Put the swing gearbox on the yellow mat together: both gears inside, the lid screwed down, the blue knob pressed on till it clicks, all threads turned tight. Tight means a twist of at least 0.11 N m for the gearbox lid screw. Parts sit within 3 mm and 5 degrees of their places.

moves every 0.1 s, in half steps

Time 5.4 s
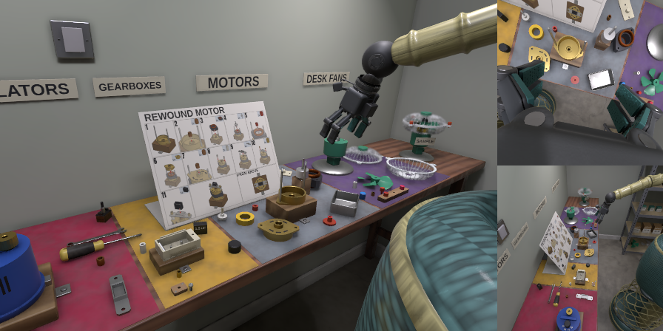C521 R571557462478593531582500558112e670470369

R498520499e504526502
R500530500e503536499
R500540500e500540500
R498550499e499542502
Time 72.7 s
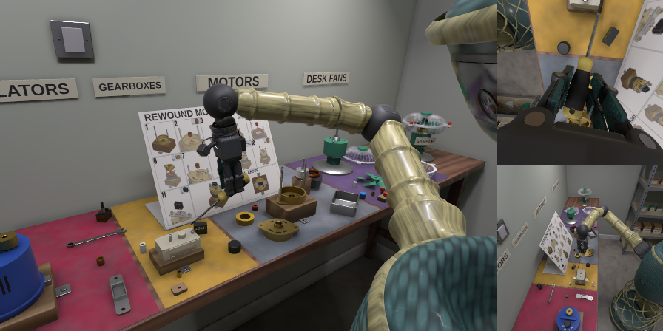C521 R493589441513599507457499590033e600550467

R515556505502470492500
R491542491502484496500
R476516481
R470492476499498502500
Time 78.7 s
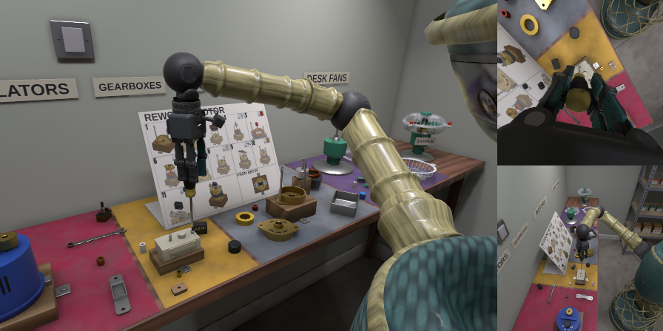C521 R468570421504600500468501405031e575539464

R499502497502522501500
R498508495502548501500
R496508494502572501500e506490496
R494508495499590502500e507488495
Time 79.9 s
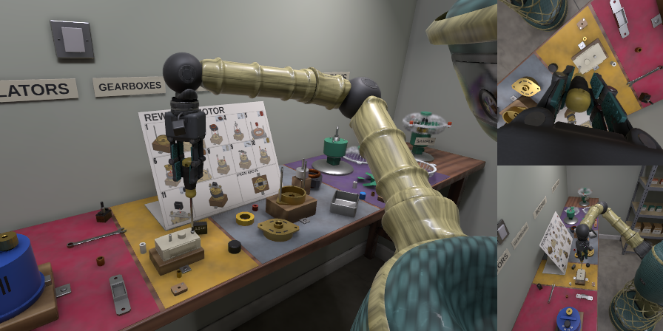C521 R466570420500600497405501532031e578529460

hold
R499506502499520502500
R499506502499544502500
R498506504499566502500e510488494
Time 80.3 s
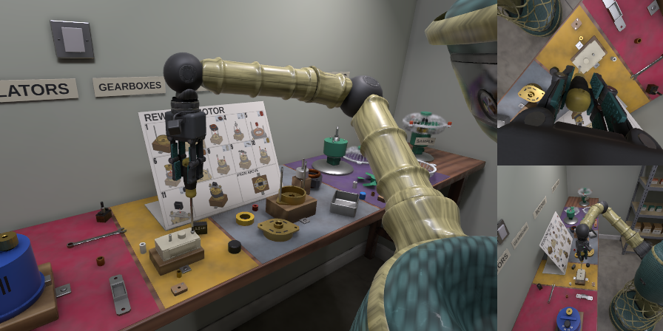C521 R466570420499600496412501548031e579528459

R496506503500584500500
R495506504500596500500e509476487
R496506503500602500500
R497506505500606500500e508472484
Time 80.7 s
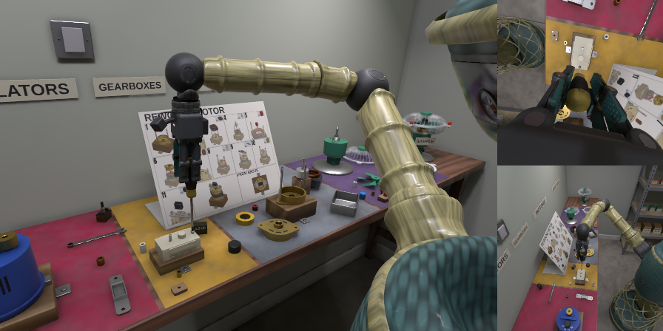C521 R465570421497600498463501593031e582523456

R497506505500608500500
R499506506498610499500e508468479
R500506504500610500500
R503506504500610500500e508464475
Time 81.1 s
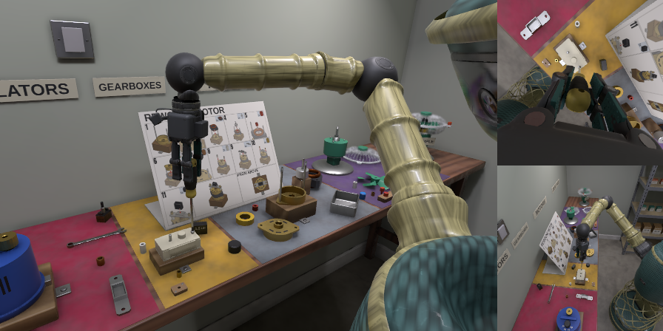C521 R465570422496600501543501590031e583515451

R503506504500608500500
R504506505498610499500e506460470
R505506503497608501500
R504506500500602500500e505460464
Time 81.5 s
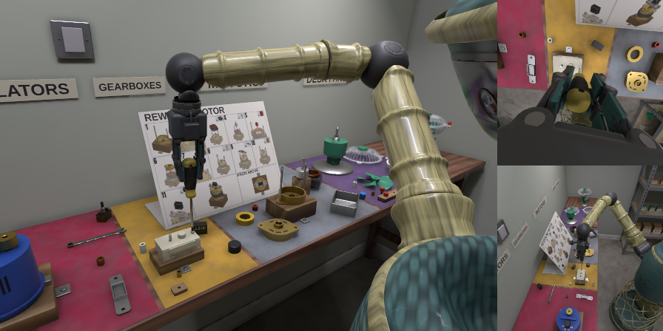C521 R466570423498600503595501530031e585506444

R504506497500594500500
R503506499500578500500e500466469
R503506499500558500500
R502506501499534502500
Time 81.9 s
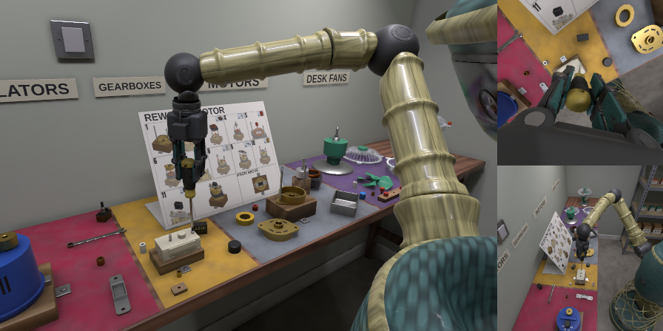C521 R467570423500600504596501472031e585498437

hold
R500506500500502500500
hold
hold
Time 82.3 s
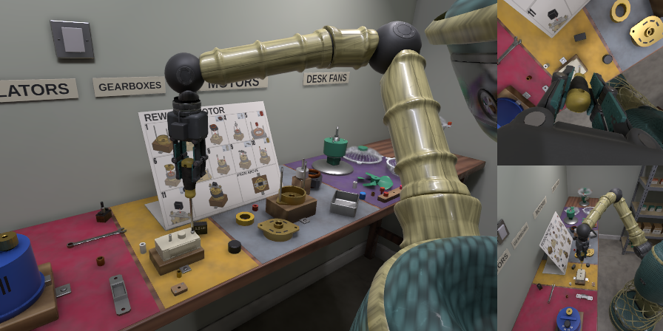C521 R467570423500600504594501467031e585497436

R500498500
R499490502499498502500
R497486501499482502500e503512513
R498488499500460500500e498522521
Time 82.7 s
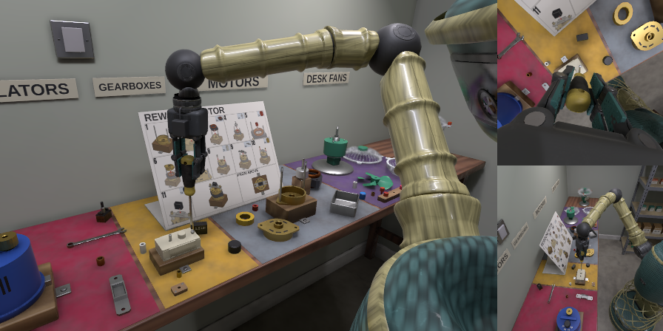C521 R467568423499600503597502477031e586498437

R496496500501436498500e496530529
R494500499500416500500
R495500497500402500500e494544538
R494498495500394500500
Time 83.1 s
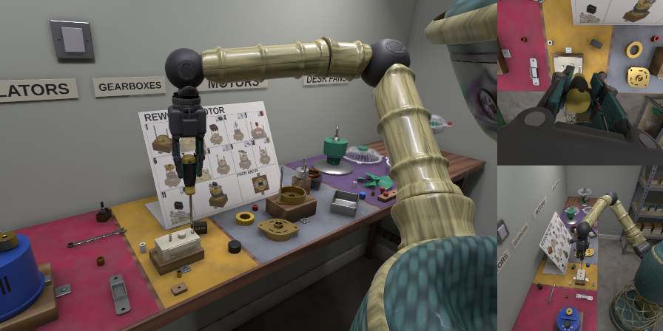C521 R466568423497600502591501542031e585506444

R494500495500392500500e489544535
R495500493500392500500e489546535
R496500494501392498500e487540529
R499500493500394500500
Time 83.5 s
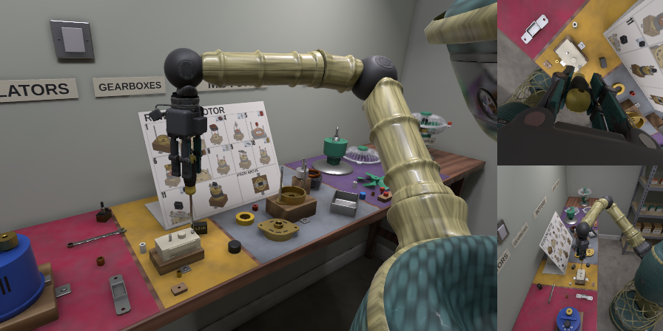C521 R465568422497600500531501595031e583515451

R500500491500396500500e489534521
R500498491500396500500e487534520
R501500494500396500500e488532519
R503500495500396500500
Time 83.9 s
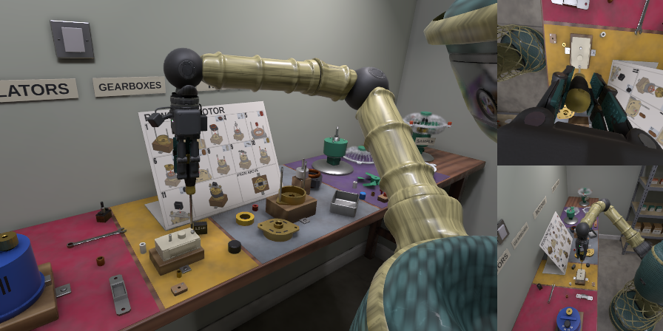C521 R465568421498600498453501588031e581523456

R505500494501394498500e487530516
R505498494501396498500e486530518
R505500496500396500500e488528514
R506500496500396500500
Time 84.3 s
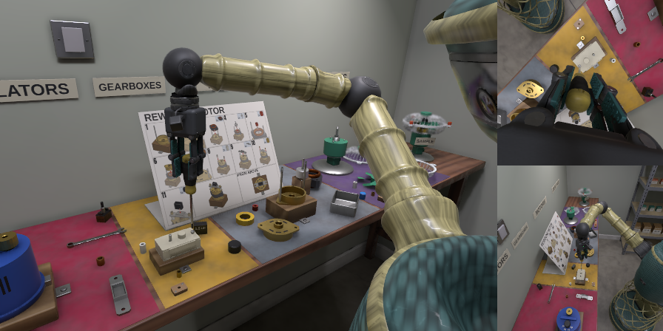C521 R466568420500600497404501528031e578529459

R506500496500396500500e489526512
R505498498500396500500
R504500502500396500500
R505500503500394500500e490526511
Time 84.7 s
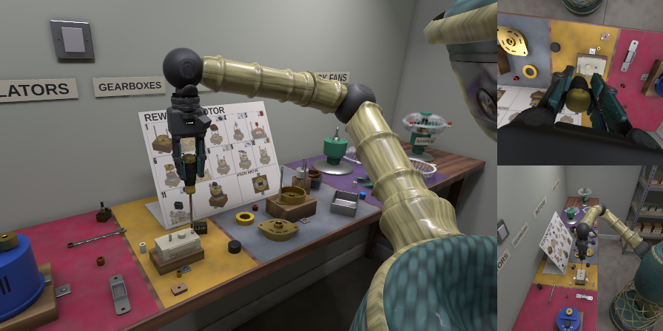C521 R467568420502600498413501451031e576534462

R505500503500396500500
R504500505501402498500
R503498504502410501500e491520509
R501498503502428501500
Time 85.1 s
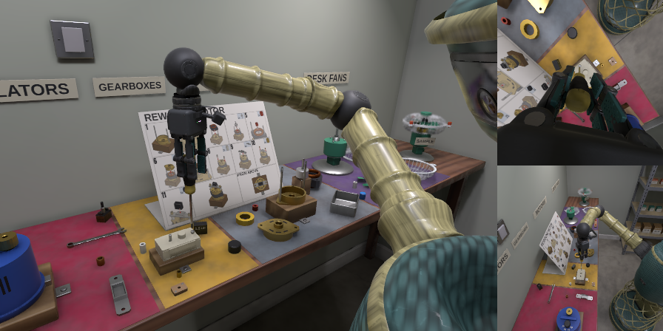C521 R468568421503600500466501406031e575539464

R499500502500450500500
R500500500500476500500
hold
hold
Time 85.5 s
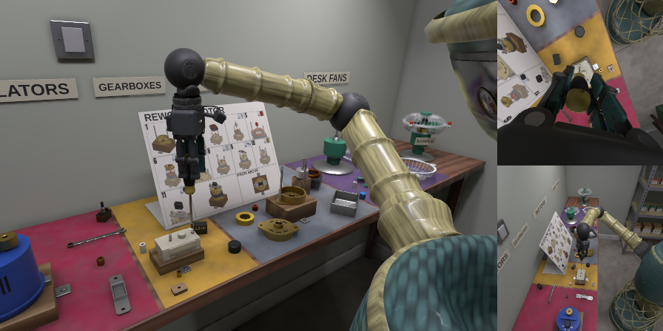C521 R468568421503600501482501402031e574540465

hold
R499506497500508500500
R499514497500520500500
R499514497498534499500
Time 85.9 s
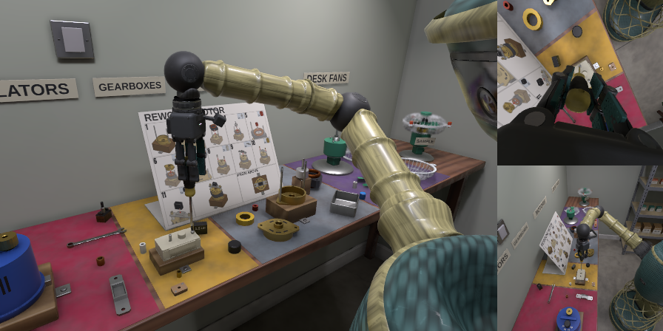C521 R468570421503600500471501404031e575540465

R500510496498546499500e501498498
R496506494500564500500e502494496
R496504494498584499500
R496504495498596499500e508482493
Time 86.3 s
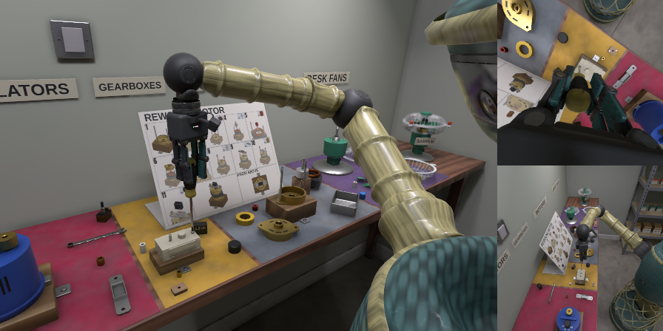C521 R468571420503600498426501433031e575538463

R495504493497600501500
R494504495498602499500e508482493
R493504496498602499500e508484493
R492504498497602501500e511482492
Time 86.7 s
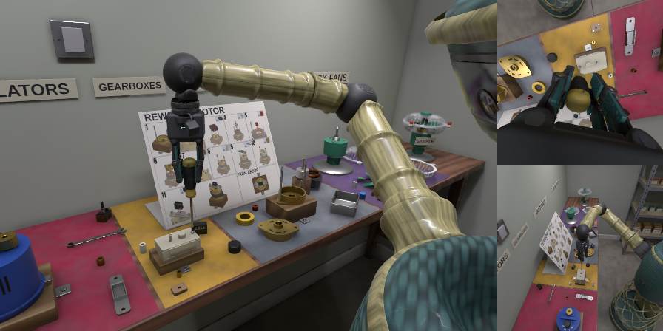C521 R467571420501600497400501504031e577533461

R494504499499602502500e512480490
R494504499499604502500
R493504501499604502500e511476488
R492504503499604502500
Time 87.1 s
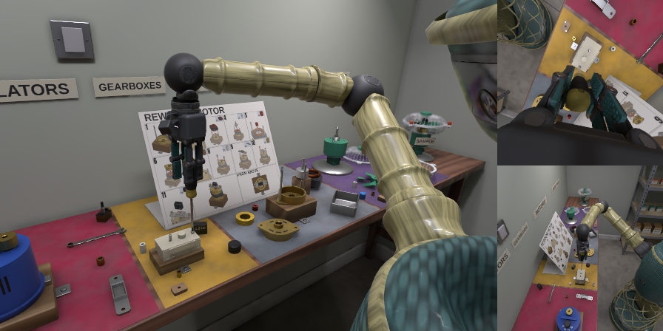C521 R465571420498600498432501574031e579528459

R494504504499606502500e511476488
R495506504499608502500
R497506505499608502500e513472484
R497506505499608502500
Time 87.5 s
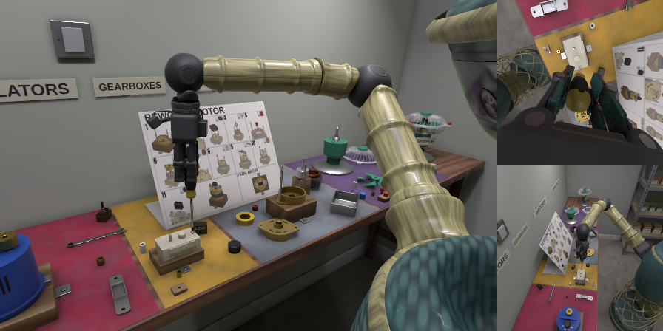C521 R465571421497600500507501600031e582521455

R499506506499608502500e511468479
R500506504500608500500
R502506505500610500500e508466475
R503506504499608502500
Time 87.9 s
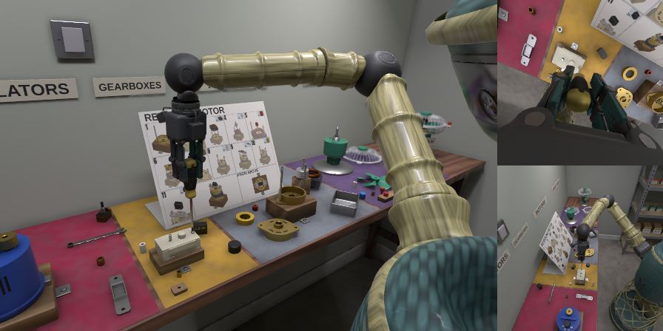C521 R465571423497600502579501562031e583513449

R504506505499608502500e507462472
R505506503500604500500
R504506500500598500500e503460468
R503506499500582500500
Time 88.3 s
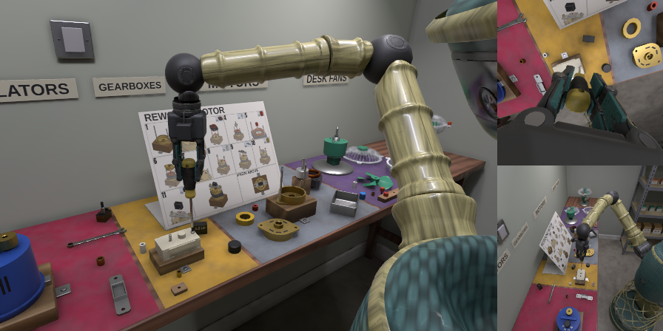C521 R467571423499600503600501491031e585504442

R503506499500562500500e499476475
R503506499500538500500
R501506498500516500500
hold
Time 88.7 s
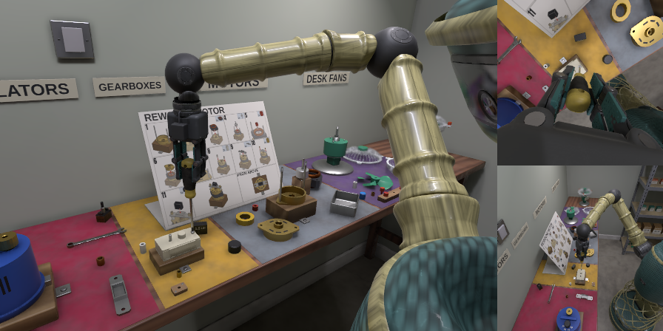C521 R467571423500600503594501467031e585500439

hold
R500498500
R500490500500496500500
R498486499500478500500
R496490498500456500500e497518519
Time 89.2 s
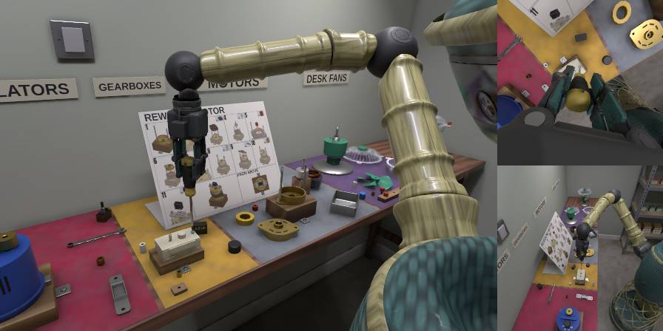C521 R467569423500600503596501474031e585500439

R494496499500434500500e495532531
R493500501500416500500
R495500497500402500500e495542536
R496498495500394500500
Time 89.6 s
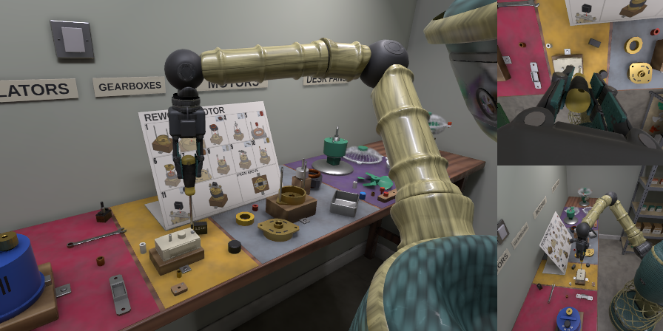C521 R466569423498600503594501535031e584508446

R494500495500394500500e493544532
R495500493500394500500e491544531
R496500494500394500500e491540527
R499498493500396500500
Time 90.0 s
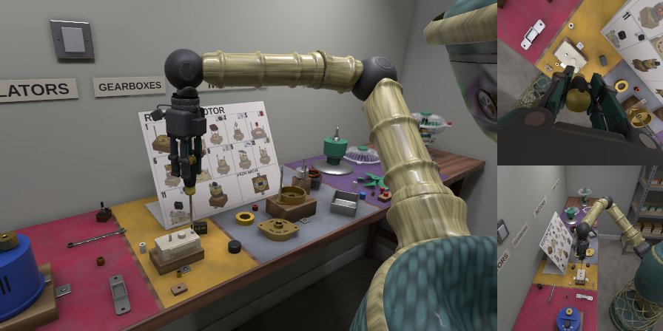C521 R465569422496600500540501592031e583517452

R500500491500396500500e491534522
R500500491500396500500e488536523
R501500494500396500500e488532519
R503500495500396500500
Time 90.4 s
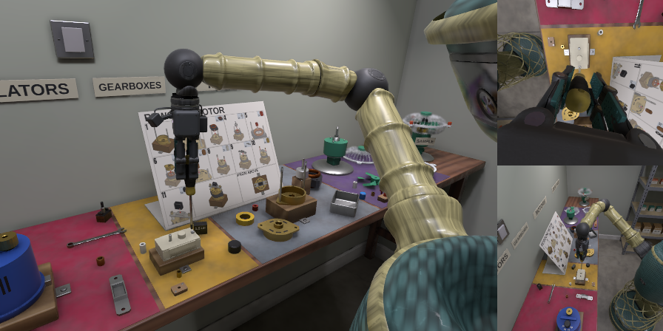C521 R465569421497600498462501592031e580524457

R504498493500396500500e490528515
R505500494500396500500e487530516
R505500496500394500500e488528514
R506500496500396500500
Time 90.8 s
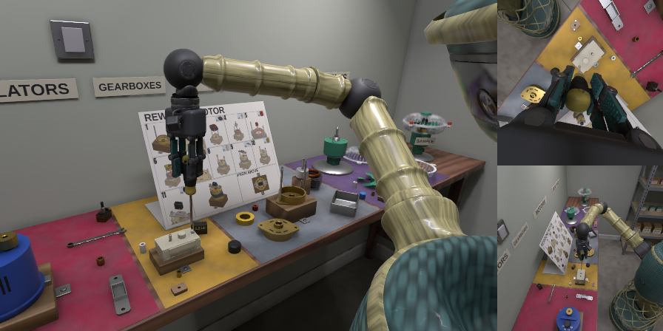C521 R466569420500600496407501537031e578530460

R506500496500396500500e490524511
R507498499502396501500
R505500503502396501500e490524511
R505500503501396498500
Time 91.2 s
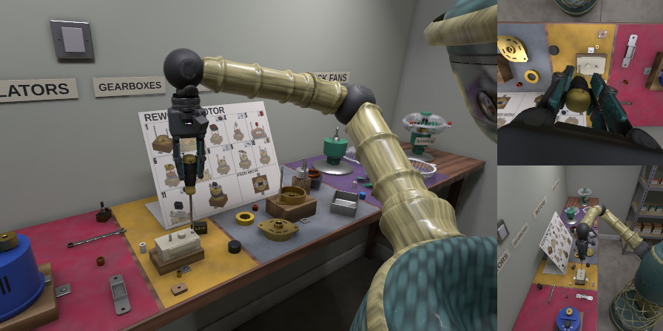C521 R467569420502600497408500460031e576535462

R505500503501396498500e488524510
R503498504500400500500
R503500504500410500500
R501498503500430500500
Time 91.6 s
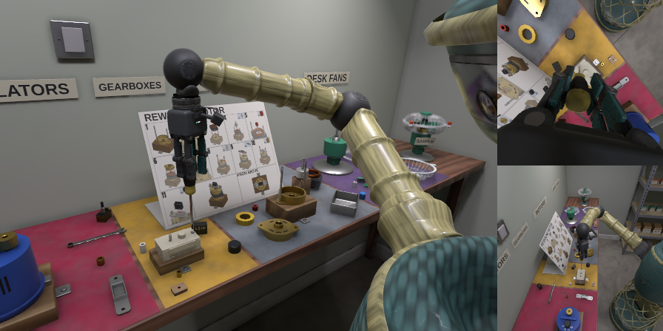C521 R468569421503600499460501408031e574540464

R500500500500450500500e493514505
R500498500500474500500
R500500500
hold
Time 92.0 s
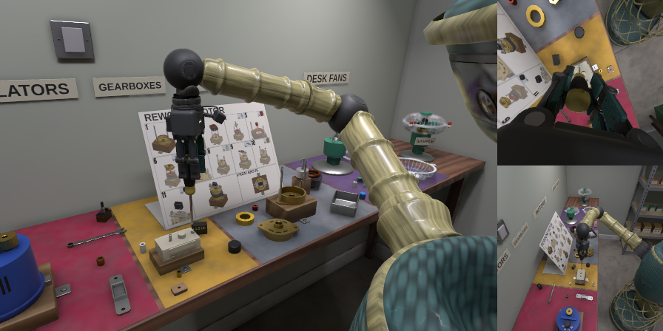C521 R468569421504600500483501402031e574542465

hold
hold
R499506497500510500500
R499512497500522500500
R499512497500534500500
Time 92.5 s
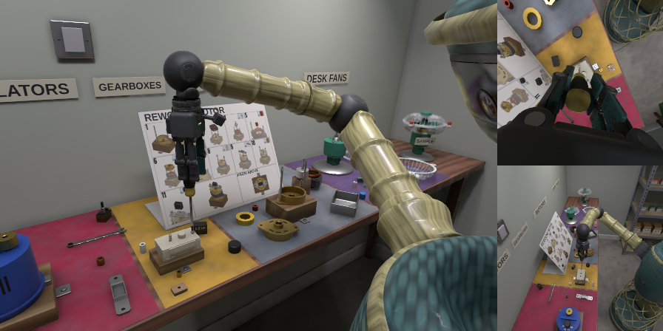C521 R468570421504600500475501403031e574541465

R500510496502546501500
R499504493500566500500e504492497
R496504494500584500500
R494504495498594499500
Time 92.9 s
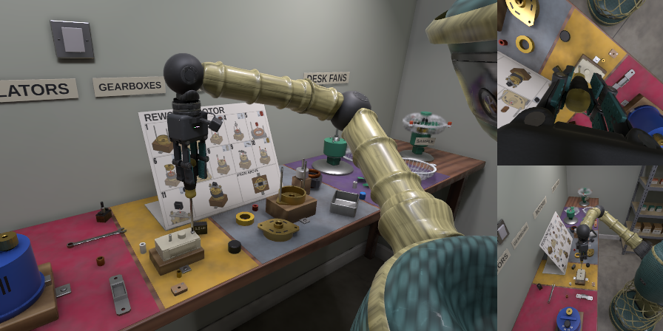C521 R468571420503600499433501426031e575539464

R494504495498600499500e508482493
R494504495500602500500e505486494
R493504496499604502500e511482492
R494504499497604501500e512480490
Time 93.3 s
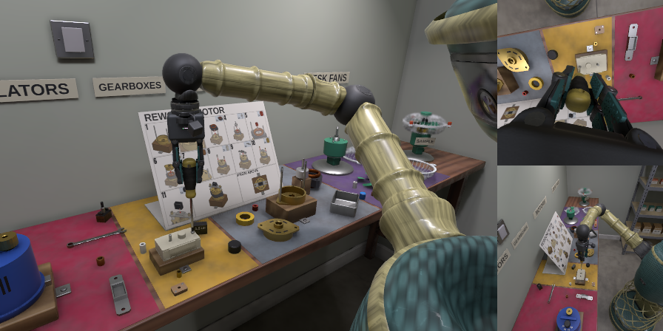C521 R467571420502600498400501494031e576534462

R494504499497604501500
R493504501497604501500e510478489
R493504501498602499500
R495504502498604499500e510478489
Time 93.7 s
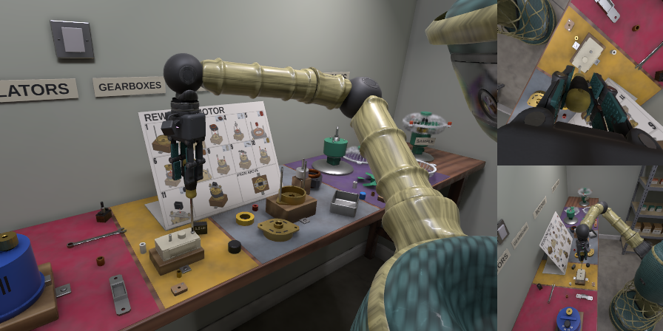C521 R465571420499600497425501566031e579528459

R495504504499608502500
R495504504499608502500e512476486
R497504505500608500500
R497504505498608499500e511470483
